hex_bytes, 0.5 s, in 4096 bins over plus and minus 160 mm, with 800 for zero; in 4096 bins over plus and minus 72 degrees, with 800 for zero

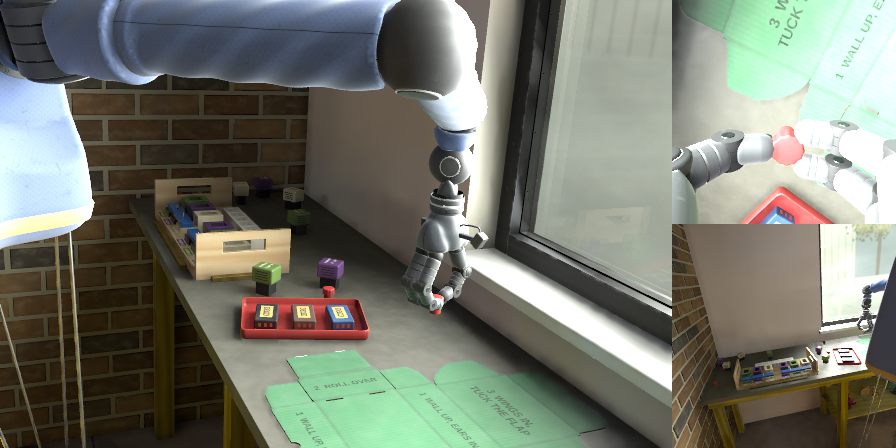R 217 521 1295, 0 100 0, -73 1 -69, 15, tips 0 -19 158, 15 18 159, -15 19 160. Base. Camera 1518, 2 28 96, 100 -6 0

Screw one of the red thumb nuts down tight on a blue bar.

3948107E48057FE5BEFFF800800800800800800800800800800800800
